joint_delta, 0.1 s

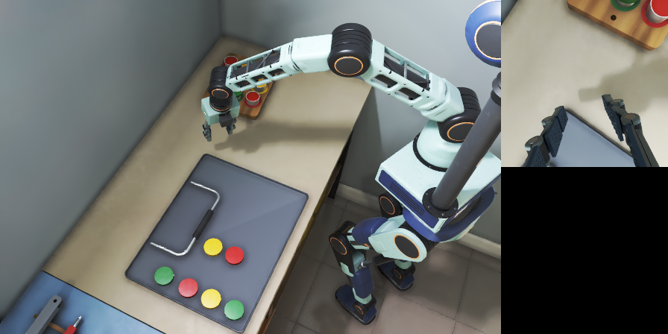R joints -49 52 -10 74 -4 47 60, 535 396 878, 21 -6 -98, -25 -97 0, 58. Torso joints 358. Base. Camera -281 912 2072, 45 -35 -82, -62 -79 0

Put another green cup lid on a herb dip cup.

R453485502527508504545500
